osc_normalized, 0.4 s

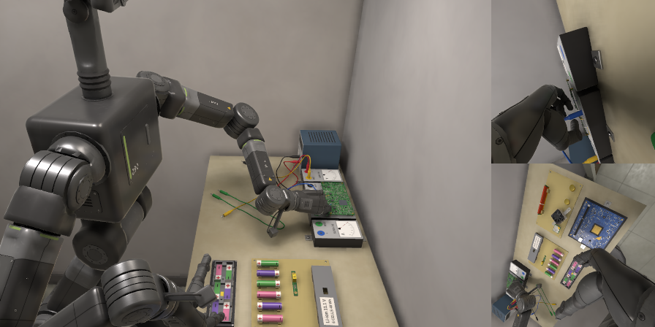R 302 -265 251, 19 94 -29, 23 -33 -92, 96, tips 15 -12 123, 21 106 124, 4 106 125, -13 107 122, -28 104 102. L 513 304 59, 22 89 -41, -97 24 0, 10, tips 17 -29 107, 17 -65 108, 7 -43 69, -10 -42 60, -22 -41 54. Base. Camera 441 -748 835, -13 84 -52, 99 16 1

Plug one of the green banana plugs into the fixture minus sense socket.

[0.000, 0.000, 0.000, 0.000, 0.000, 0.000, -1.00, 0.000, 0.000, 0.000, 0.000, 0.000, 0.000, 0.000, 0.000, 0.000, 0.000, 0.000, 0.000, 0.000, 0.000, 0.000, -0.014, -0.036, 0.015, -0.001, 0.007, 0.000, 0.81, 0.000, 0.000, 0.000, 0.000, 0.006, -0.001, 0.000, -0.004, 0.015, -0.002, -0.002, 0.021, 0.000, 0.002, 0.014, 0.000, 0.000, 0.000]
